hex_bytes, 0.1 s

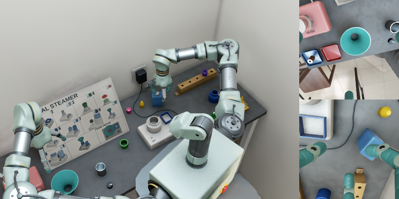R 39 1233 1057, 0 100 0, -13 0 99, 63, tips 0 -47 147, 32 18 147, -30 17 147. L -420 1094 649, 0 100 0, 70 0 72, 142, tips 0 82 147, 71 -41 147, -71 -41 147. Base. Camera 1378, -1 77 64, 100 2 0

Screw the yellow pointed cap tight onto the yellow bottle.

88E850823805800788B058008248007E57F68007DF80E800800800800800800800000800800800800800800800800800800800800
